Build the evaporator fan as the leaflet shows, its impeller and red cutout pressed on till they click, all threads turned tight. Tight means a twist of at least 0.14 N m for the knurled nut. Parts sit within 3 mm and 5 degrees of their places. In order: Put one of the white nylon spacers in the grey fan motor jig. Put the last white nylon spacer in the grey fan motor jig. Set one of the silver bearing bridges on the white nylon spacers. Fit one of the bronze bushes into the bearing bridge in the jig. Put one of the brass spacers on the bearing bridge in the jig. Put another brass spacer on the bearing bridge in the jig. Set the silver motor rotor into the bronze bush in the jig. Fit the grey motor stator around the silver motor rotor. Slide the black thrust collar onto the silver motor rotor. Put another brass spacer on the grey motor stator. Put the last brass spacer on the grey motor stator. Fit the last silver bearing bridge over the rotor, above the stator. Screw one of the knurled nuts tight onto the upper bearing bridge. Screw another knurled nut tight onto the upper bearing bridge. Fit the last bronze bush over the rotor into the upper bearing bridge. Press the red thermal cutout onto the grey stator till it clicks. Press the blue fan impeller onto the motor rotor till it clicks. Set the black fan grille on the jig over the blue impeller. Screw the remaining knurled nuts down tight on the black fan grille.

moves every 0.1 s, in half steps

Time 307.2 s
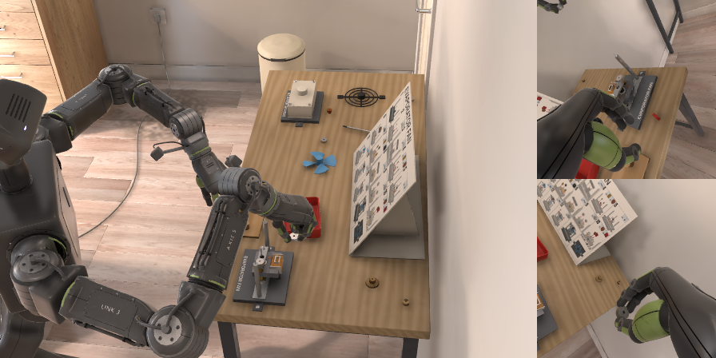C541 R496760508500600500592500538011t514535625i524561625m506561625r490543556l478542551e443746437 L446795570499600500438500578028t515475624i523432625m506432625r490460566l478461560e380748646

B503542455
B504547448
B505552443
B505556438
B505560434
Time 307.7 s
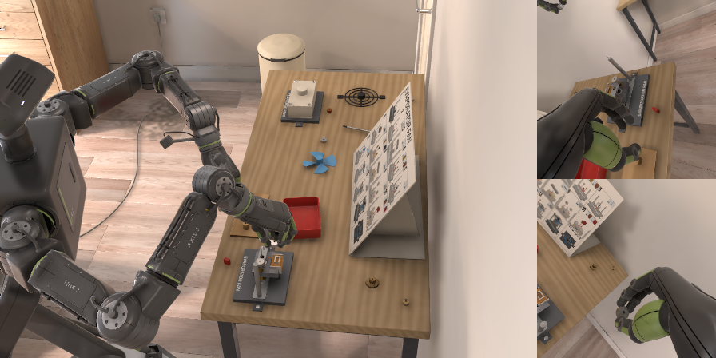C541 R484760504500600500599500517011t514535625i524561625m506561625r490543556l478542551e420746445 L450795576500600500457500590028t515475624i523432625m506432625r490460566l478461560e400748662

B506563430
B507565429
B507567427
B507567426
B507566426
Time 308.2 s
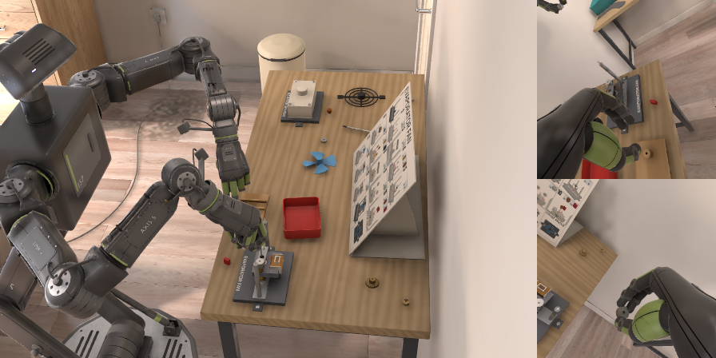C541 R470759503500600500599500490011t514535625i524561625m506561625r490543556l478542551e392746463 L456795582500600500483500599028t515475624i523432625m506432625r490460566l478461560e431748678

B506566427
B506564430
B506561433
B506558436
B505553441
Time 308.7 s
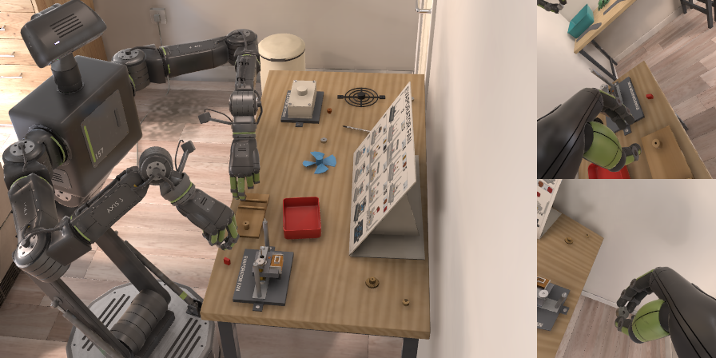C541 R456759506500600500594500465011t514535625i524561625m506561625r490543556l478542551e370746487 L463795585500600500508500600028t515475624i523432625m506432625r490460566l478461560e464748684

B504549446
B503544452
B502538459
B502531465
B502524473
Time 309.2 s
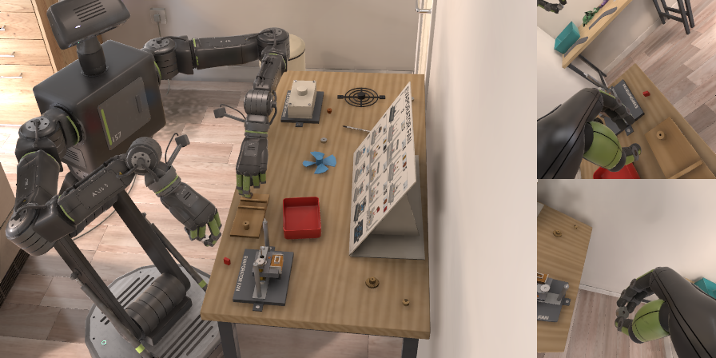C541 R448759510500600500587500450011t514535625i524561625m506561625r490543556l478542551e360746506 L468795587500600500524500597028t515475624i523432625m506432625r490460566l478461560e486748684

B501517481
B500509490
hold
hold
hold
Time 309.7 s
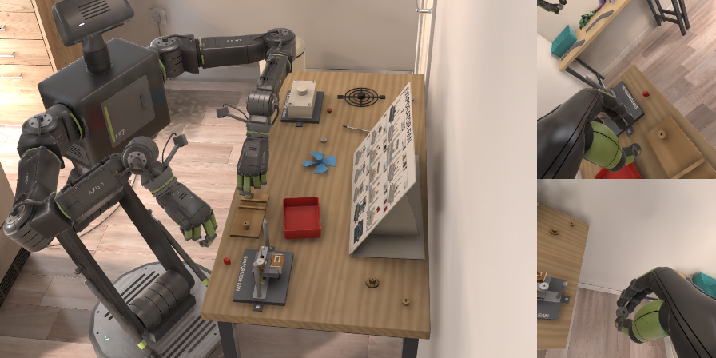C541 R447759509500600500585500448011t514535625i524561625m506561625r490543556l478542551e358746510 L468795586500600500527500596028t515475624i523432625m506432625r490460566l478461560e490748683

hold
hold
R508504512500492500500 L514502523500494500500
R514514521500482500500 L527504547500490500500
R517522529500474500500 L541508568500484500500
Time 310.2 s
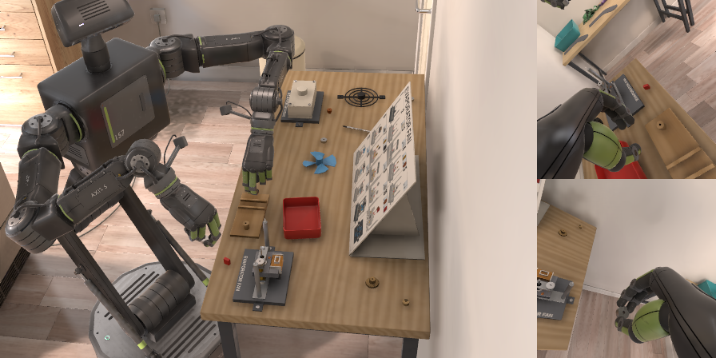C541 R449762512500600500590500456011t514535625i524561625m506561625r490543556l478542551e359747510 L472796592500600500522500598028t515475624i523432625m506432625r490460566l478461560e490748689

R521524536500470500500 L549510580500482500500
R526528537500468500500 L553510587500480500500
R527530536499466499500 L555510588500480500500
R526532537500464500500 L556512590500478500500
R526530537500466500500 L552512591500480500500
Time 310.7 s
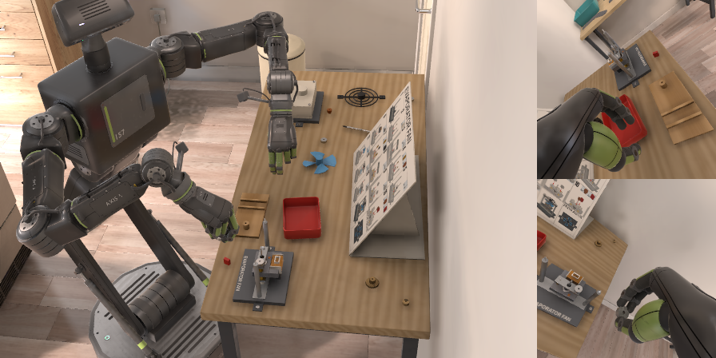C541 R456770521499600500599501486011t514535625i524561625m506561625r490543556l478542551e363752511 L488800616500600500502500600028t515475624i523432625m506432625r490460566l478461560e482750713

R526532537500466500500 L546514594500486500500
R526530537500466500500 L539514593500494500500
R526530534500464500500 L534514596
R526530534501464499500 L531516599501498499500
R524532536501466499500 L531516599
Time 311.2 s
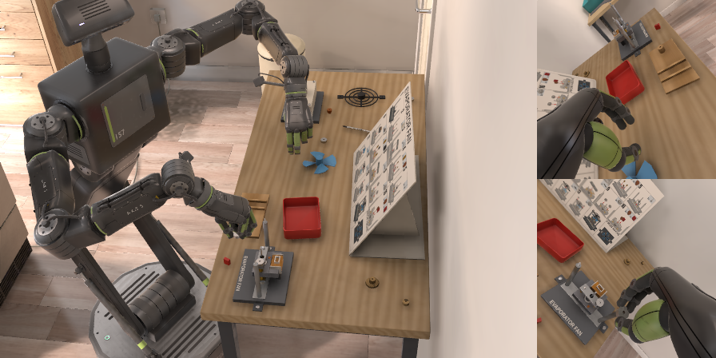C541 R464779531500600500598500518011t514535625i524561625m506561625r490543556l478542551e370757514 L499804642500600499497501600028t515475624i523432625m506432625r490460566l478461560e468749732

R524532536500466500500 L530516598
R524530536500466500500 L530516598501500501500
R526532534500466500500 L530516598
R526530534499466499500 L528518596
R524530536500464500500 L530518598500498500500
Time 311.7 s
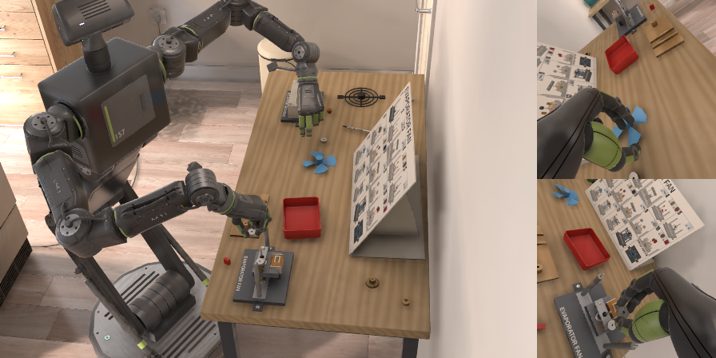C541 R471787540500600499589501546011t514535625i524561625m506561625r490543556l478542551e379762518 L507809666499600499496501600028t515475624i523432625m506432625r490460566l478461560e456746742

R523530534500466500500e539508522 L531518596500494500500e475502518
R521534530500468500500e536506523 L534518596501488499500e478506515
R515540522501476499500 L536518593501482499500
R511548515501484499500 L538520595501478499500
R503546506 L536522593500476500500
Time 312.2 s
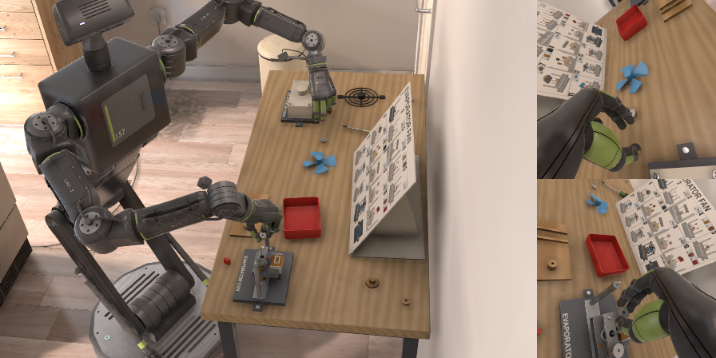C541 R477800548500600500574500568011t514535625i524561625m506561625r490543556l478542551e387766524 L518815694500600499481501598028t515475624i523432625m506432625r490460566l478461560e450746745

R499536501 L538522592500476500500
R497518500 L535520586501478499500
L532518578501482499500
L524512557501486499500
L516508542501490499500
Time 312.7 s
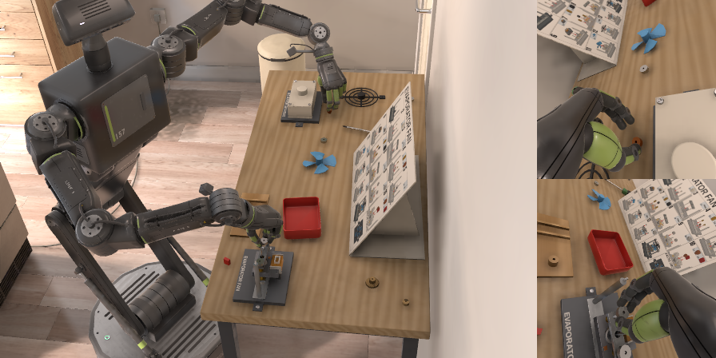C541 R477803548500600500574500567011t514535625i524561625m506561625r490543556l478542551e387768524 L528821714500600499465501594028t515475624i523432625m506432625r490460566l478461560e452746745

L505502521501494501500
hold
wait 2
L497498500
hold
R496498499
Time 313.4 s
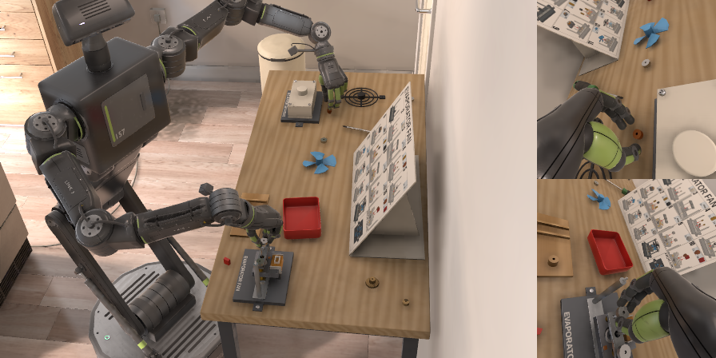C541 R477803548500600500574500567011t514535625i524561625m506561625r490543556l478542551e387768524 L528821716499600499463500593028t515475624i523432625m506432625r490460566l478461560e452746744

R494498495
hold
hold
hold
hold
Re510520512
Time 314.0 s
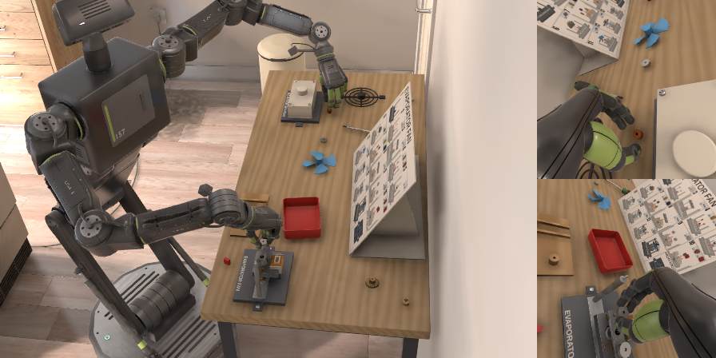C541 R476803547500600500574500567011t514535625i524561625m506561625r490543556l478542551e386768524 L528821716499600500463500593028t515475624i523432625m506432625r490460566l478461560e452746744

Re511536521
R497500500499500501500e514538526
R497498500e514534526
R497498500e515534528
Re514526523
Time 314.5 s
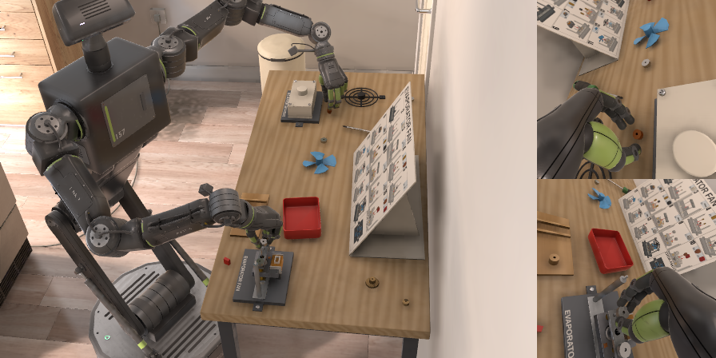C541 R476803547499600500574501567011t514535625i524561625m506561625r490543556l478542551e389778530 L528821716499600500463500593028t515475624i523432625m506432625r490460566l478461560e452746744

hold
hold
hold
R496504502
R496510502501498499500
R496510502
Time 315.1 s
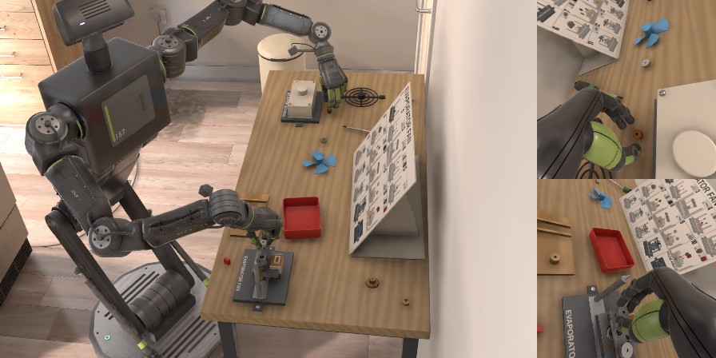C541 R476805547500600500574501568011t514535625i524561625m506561625r490543556l478542551e390780532 L528821716499600499463500593028t515475624i523432625m506432625r490460566l478461560e452746744

hold
hold
hold
R497500500
R497502500
R497504500
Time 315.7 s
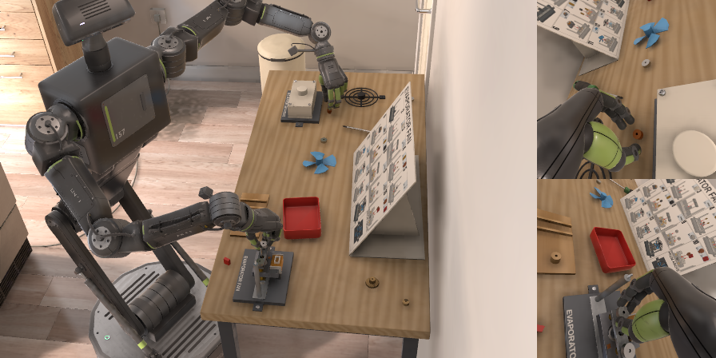C541 R476806548500600500573500568011t514535625i524561625m506561625r490543556l478542551e389781532 L528821716499600500463500593028t515475624i523432625m506432625r490460566l478461560e452746744

R497504500
R497504500
R497502500
R497502500
R497502500
hold
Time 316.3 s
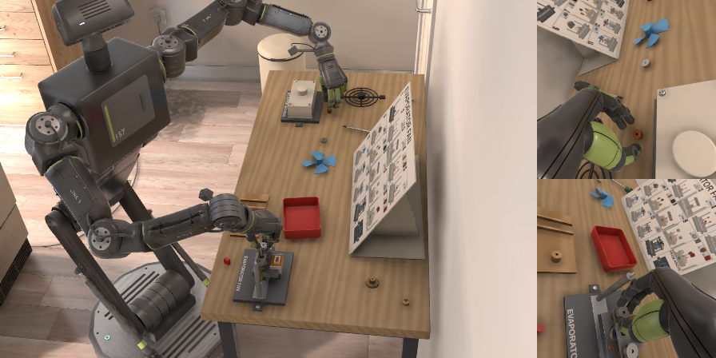C541 R476807548500600500573500568011t514534625i523561625m506560625r490543556l478542551e389782532 L528821716499600499463500593028t515475624i523432625m506432625r490460566l478461560e452746744

hold
R499500501500540500500t501515496i499492498m500493497
R499500501500580500500t502517494i499491497m500492496
R499500501499598499500t502518494
R500500500499600499500t503518494m500493497
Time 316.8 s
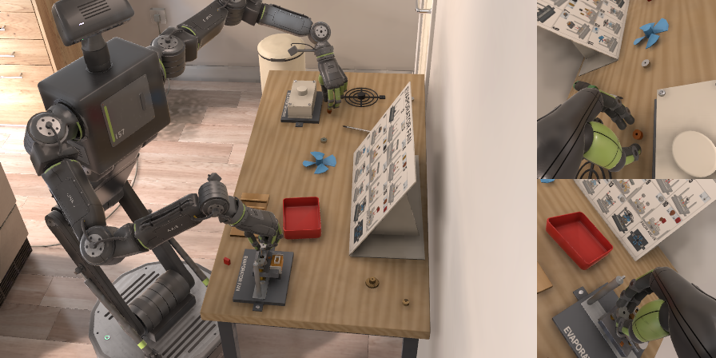C541 R476807548499600499598501519010t513534625i524559625m506560624r490543556l478542551e384786531 L528821716499600500463500593028t515475624i523432625m506432625r490460566l478461560e452746744

R500500500501604499500i498493497e505530527
R499498501501608499500
R499500501499612499500
R499500501499608499500t503513496i499495498m500495498e551494539
R499500501499570499500t501505499i500498500m500498499e536480514
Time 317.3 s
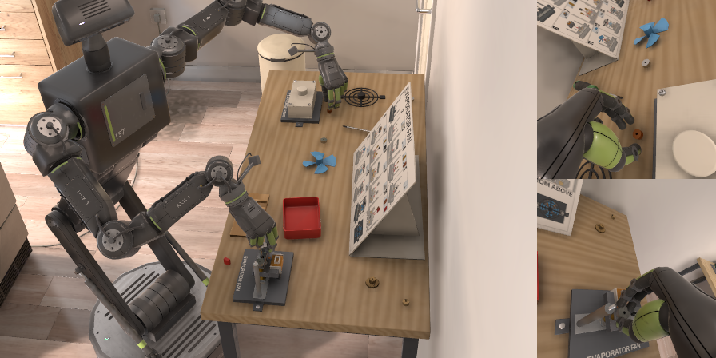C541 R476807548500600500576500435010t513534625i524560624m506560625r490543556l478542551e391790540 L528821716499600500463500593028t515475624i523432625m506432625r490460566l478461560e453746744

R499500499499518499500t500499500i500501500m500501500
R497498497500458500500t501497500i500503500m500503500e478488471
R497500497500410503500t501495500i500505500m500505500
R497498497500392500500t502493499i500507500m500506500r500498504l500498503 L497496497
R497496497500390500500t502504500i500497501m500497501r500497511l501497509
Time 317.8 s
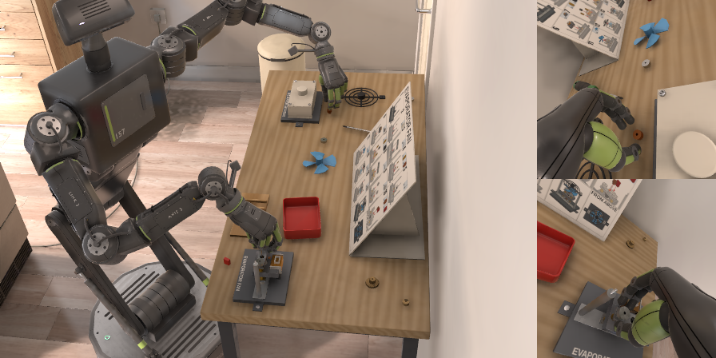C541 R476808548499600500598501482023t514528624i524566625m506566625r490542558l478541553e385787532 L528821716499600500463500593028t515475624i523432625m506432625r490460566l478461560e452746744

R497496497501394499500t502507500i500497501m500497501
R497496500501398499500t501506500m500496500r500499506
R499496499501402499500
R500496500501416499500t500507498i499496499m500497499r500500499l500500499
R499496499501482499500t500514495i499493497m500494497r500500497l500500497
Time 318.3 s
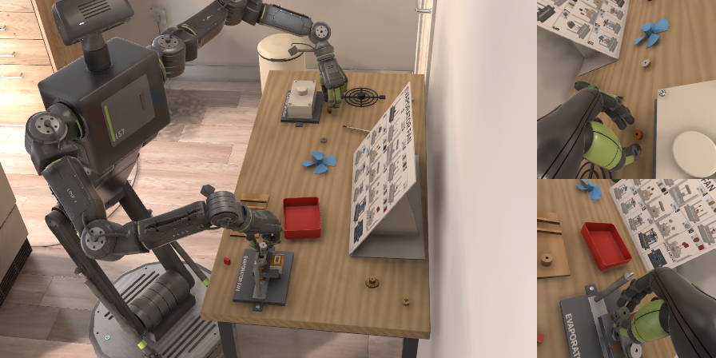C541 R476808548500600500580500560013t517533625i524560625m506561625r490540565l479539559e386780529 L528821716499600500463500593028t515475624i523432625m506432625r490460566l478461560e453746744

R499496499500554500500t500519493i499492497m500492497l501500497
R497496500500590500500r500500497
R499494499500598497500r500500497l501501498
R500496500500604497500i498493498l500500498
R500494500499608499500t502516494m499492496r500500497l500500498
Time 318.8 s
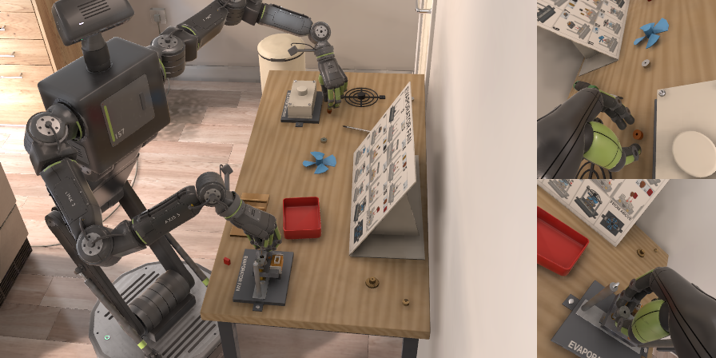C541 R476808548500600500598500481010t515534624i524559625m506561625r490540561l479540555e383785529 L528821716499600499463500593028t515475624i523432625m506432625r490460566l478461560e452746744

R500496500500612500500r500500497l500500498
R500496500499606499500t502513496i499495498m500494497r500500498e557504547
R499496499499570499500t501505499i500499500m501498500r500500501l500500501
R497494500499520499500t500499500i500502500m501502501
R496496499500458500500t501498500i500504500m500503500
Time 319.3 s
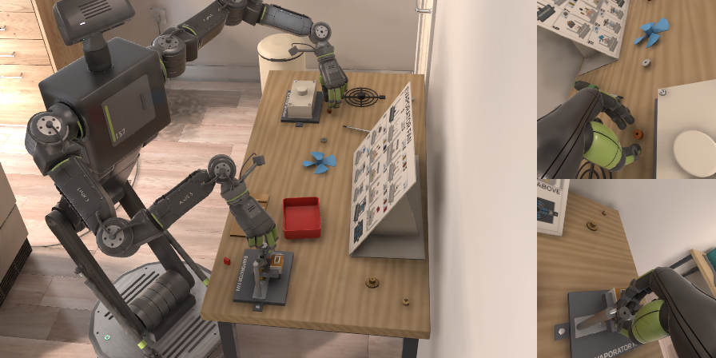C541 R477808548501600500573499432014t514532624i524560625m506563626r490540560l479540555e391786537 L528821716499600499463500593028t515475624i523432625m506432625r490460566l478461560e452746744

R497496497500410503500t501496500i500505500m500505500e456486454
R496498496500392503500
R497498497500390500500t500501500i500497501m500496500r500500505l500500505
R497498500501394499500t500501500i500496500m500495500
R497496500503398500500i500495500m500495500
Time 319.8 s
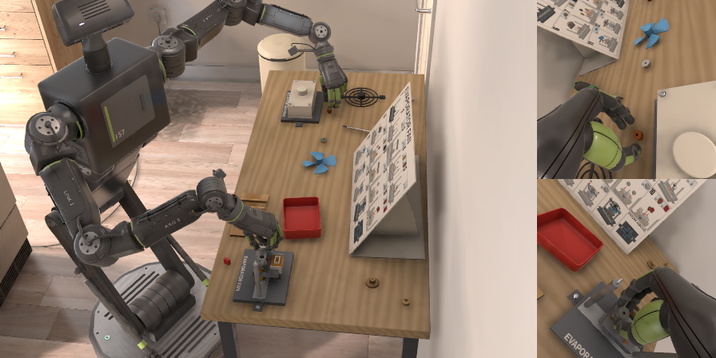C541 R476808548500600499598501521016t515530625i524561625m506562625r490540565l479539559e382782527 L528821716499600500463500593028t515475624i523432625m506432625r490460566l478461560e452746744

R499498499501402501500t500502500i500499500m500499500
R497498500501414499500t500508498i499496499m500498499r500501500l500500499
R496498499501482499500t501515495i498493497m500495497r500500497l500500497
R496498499500554500500t501518494i498491497m500494497l501500497
R497496500499590499500r500500497
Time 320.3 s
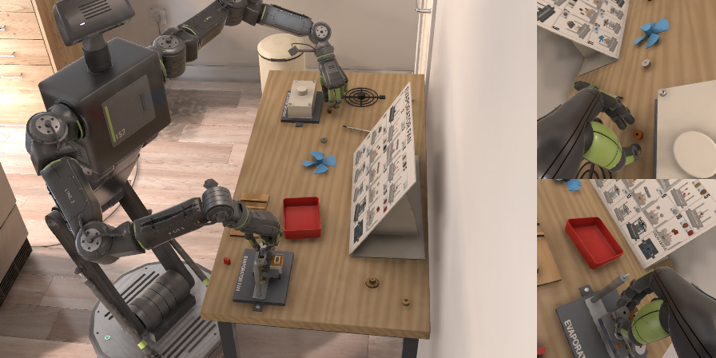C541 R476808548499600500593501536011t515534624i524560625m506560624r490540563l479540557e384779527 L528821716499600500463500593028t515475624i523432625m506432625r490460566l478461560e452746744

R497496500500598497500t501513496r500500497l501501498
R499496501500604497500t502515495m499493497l500500498
R500496500500608500500r500500497l500500498
R500496500500612500500r500500497l500500498
R497498500499606499500t502511497i499494498m500495498r500500498
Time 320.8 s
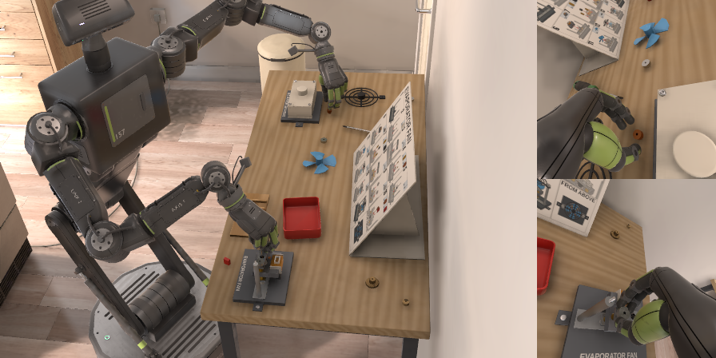C541 R476808548500600500582500443011t515534624i524559625m506560624r491540559l479540554e387784532 L528821716499600500463500593028t515475624i523432625m506432625r490460566l478461560e452746744

R497498500499568499500t501504499i500498499m500499499r500500501l500500501
R497496500500518500500t500499500i500501500m500501500
R497496497501458501500t500497500i500503500m500503500
R497496497501410501500t500496500i500505500m500504500
R496498499500392500500i500504500
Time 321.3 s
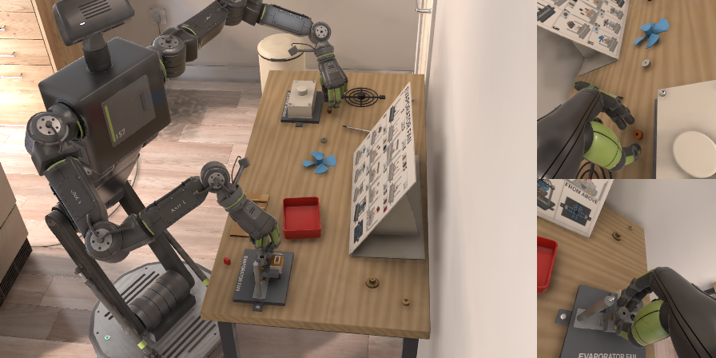C541 R476807548499600500593501463019t514530624i524563625m506564624r491540560l479540555e386784532 L528821716499600500463500593028t515475624i523432625m506432625r490460566l478461560e452746744

R496498499500390500500t501505500i500496500m501497501r499500506l500499505
R499498499500394500500t501505500i500495500m501497501
R499498499501398499500i500495500m500496500
R499498499501400499500i499499499m500499499
R499498499501416499500t500509497i499496498m500496498r500501498l501500498
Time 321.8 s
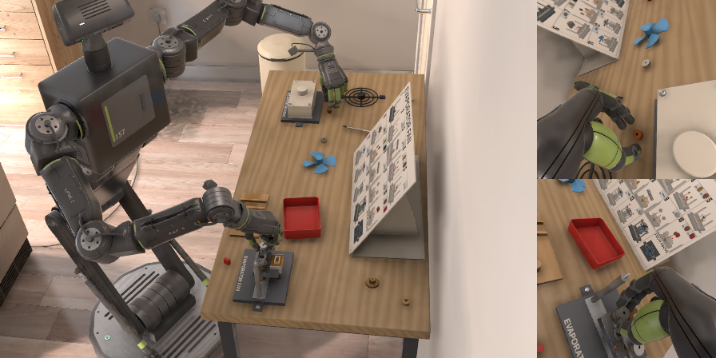C541 R476808548500600499584501554014t516532625i524560625m506561625r490540566l478539560e384779527 L528821716499600500463500593028t515475624i523432625m506432625r490460566l478461560e452746744

R497496500501482499500t500515495i499494498m500494498r500500497
R497496500500554500500t500517494i499493498m500493497l501500497
R497496500500590500500i499493498r500500497l501500497
R497496500500598497500r500500497
R499496501500604497500m499493497r500500497l501501497
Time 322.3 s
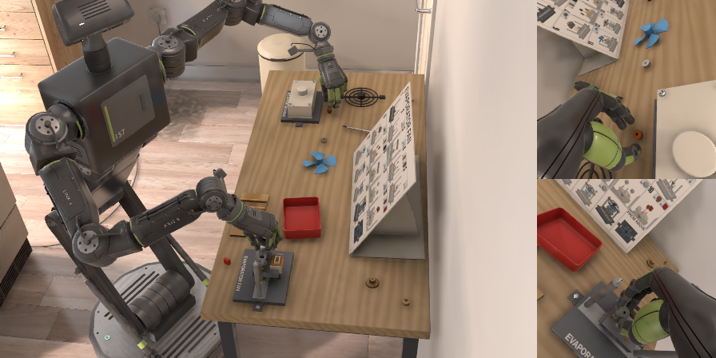C541 R476808548500600500600500500010t514534624i524559625m507561625r490540561l479539556e382781526 L528821716499600500463500593028t515475624i523432625m506432625r490460566l478461560e452746744

R500496500499608499500r500500497
R500498500500612500500
R500498500500606497500r500501497l500500498
R499498499499568499500
hold
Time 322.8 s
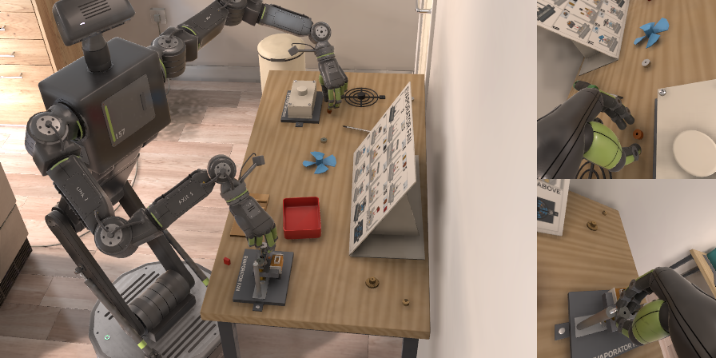C541 R476808548500600499569499428010t513534624i524558625m506560625r490541558l479540552e391784535 L528821716499600499463500593028t515475624i523432625m506432625r490460566l478461560e452746744

Rt504516495r500501499l500501499
R497496497500500500500
hold
Rt503512496i499495498m500495498r500501499
R499498499501500501500t501504499i500498500m500498500r500500499
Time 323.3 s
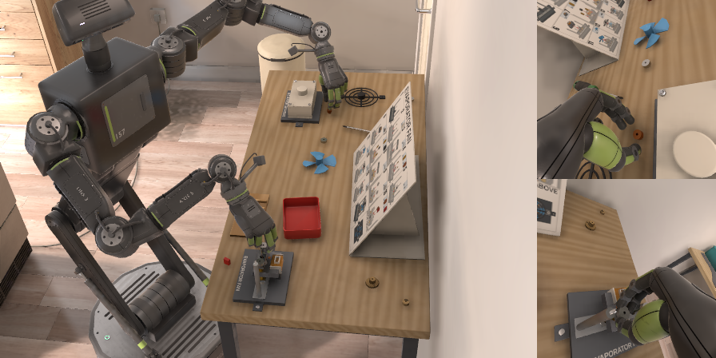C541 R476808548501600499569499427010t514534624i524559625m506560625r490542557l478541552e392784536 L528821716499600500463500593028t515475624i523432625m506432625r490460566l478461560e452746744

R499498499501494501500t500499500i500501500m500501500r500499500
R496496499500452503500t500497500i500503500m500503500r500499501
R496496499499408501500t500496500i500505500m500505500e451486453
R497498497500390500500
R497498497503388500500t501505500i499496500m501496500r500500509l500498508
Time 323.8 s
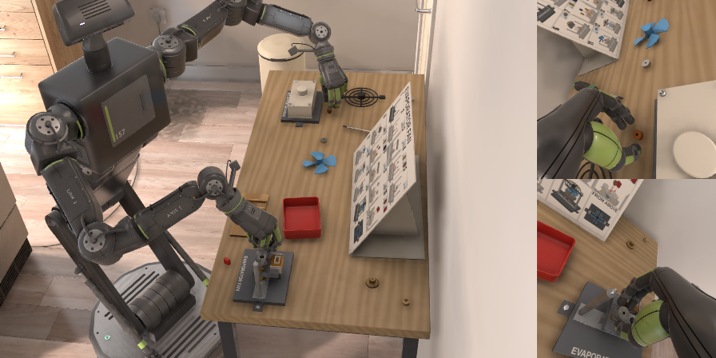C541 R476808548499600499597501474020t514529624i524563625m506565625r490541557l478541552e384782528 L528821716499600499463500593028t515475624i523432625m506432625r490460566l478461560e452746744

R497498500503394500500t501505500i499496500m501495500
R497498500501400499500t501505500i499495500
R497498500501402499500t501503499i500499499m500500499
R499498499501418499500t501509497i499496498m500497498r500500499l501501499
R499498499501484499500t501516495i499493498m499494497r500500497l501500497
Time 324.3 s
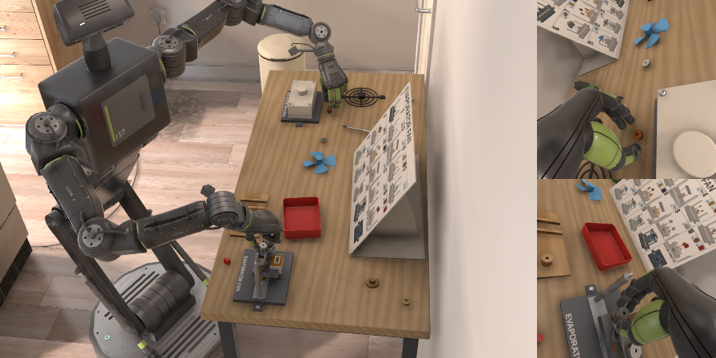C541 R477808548499600500580500560013t516532624i524560625m506561624r490541565l479539559e386777527 L528821716499600500463500593028t515475624i523432625m506432625r490460566l478461560e452747744

R497498500499554499500t500517494i499493498m499493498l501500497
R497498500499590499500r500500497l501500497
R499496499500598497500t501516495i498493498r500500497
R499496499501602499500m500493497l500500498
R500496500500608500500r499500497l500500498
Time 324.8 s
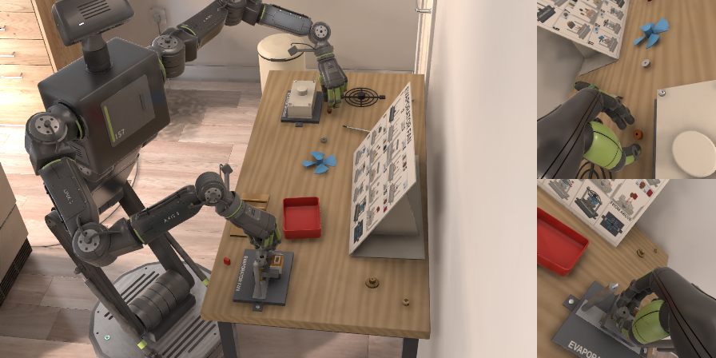C541 R476808548500600500600501491010t513534624i524559625m506560625r491540561l479539555e382780526 L528821716499600499463500593028t515475624i523432625m506432625r490460566l478461560e452747744

R500498500499612499500
R497498500499608499500t502512496i499494498m500495498r500500498l500500499
R497498500499570499500t501504499i500499500m500499500r500500501
R497498500500520500500t501499500i500502500m500501500l500500501
R497498497501456501500t501497500i500504500m500503500
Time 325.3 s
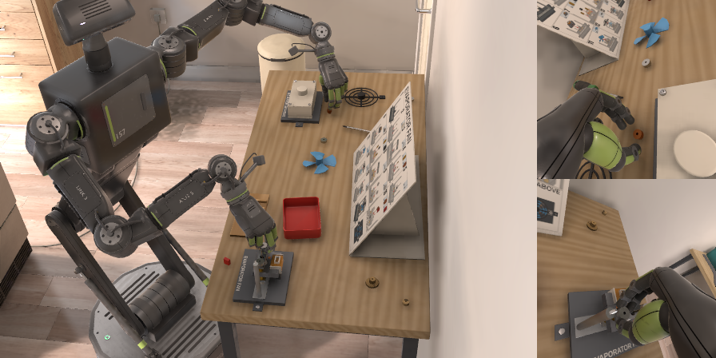C541 R477808548500600500573500432013t513532624i524560625m505562625r490540560l479539554e391783534 L528821716499600499463500593028t515475624i523432625m506432625r490460566l478461560e452746744

R497498497500408503500t501496500i500506500m500505500r500500501
R496496499500390500500
R497496497501388499500t502501500i500496500m501496500r500500506l500500505
R499498499501394499500t502500500i500495500m501495500
R499496501501400499500i500494500r500500504
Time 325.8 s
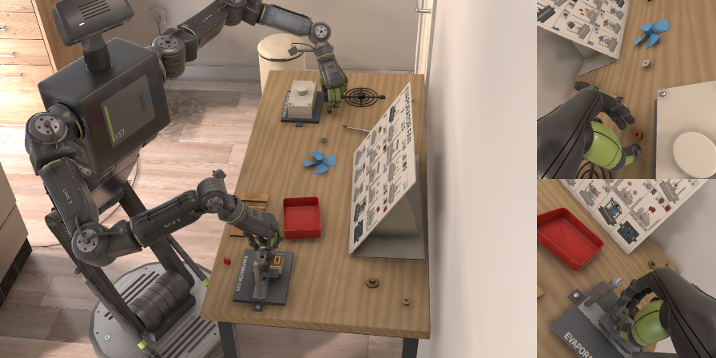C541 R476808548499600500599501513016t515530624i524561626m506562625r490540565l478539558e382779526 L528821716499600500463500593028t515475624i523432625m506432625r490460566l478461560e452746744

R497496500501404499500t500501500i500499500m500500499
R497498500501416499500t501507499i499497499m500498499r500500499l501500499
R497498500501482499500t501514496i499494497m499495497r500500497l501500497
R496496499500554500500t501516495i498492497m499493498
R496496499499588499500t501516495r500500497l501500497
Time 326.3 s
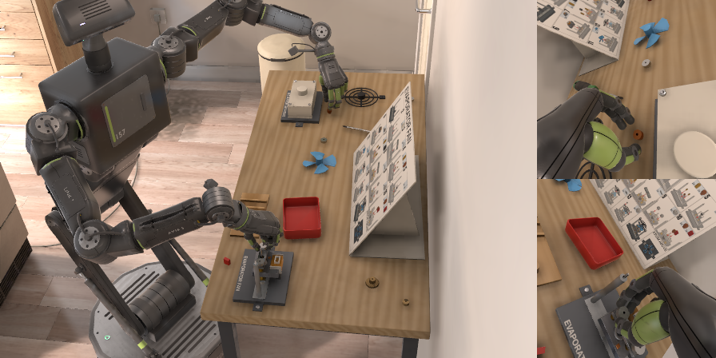C541 R476808548499600500593501536011t515533623i524560625m506559624r490540563l479539557e383777525 L528821716499600500463500593028t515475624i523432625m506432625r490460566l478461560e452746744

R497496500499596499500i498491497m500494498r500500497l501500498
R497496500500600497500r500500497l500500498
R499496501501606499500r500500497l500500498
R499496501501610499500r500500497l500500498
R499498501499608499500t501511497i499493498m500495498
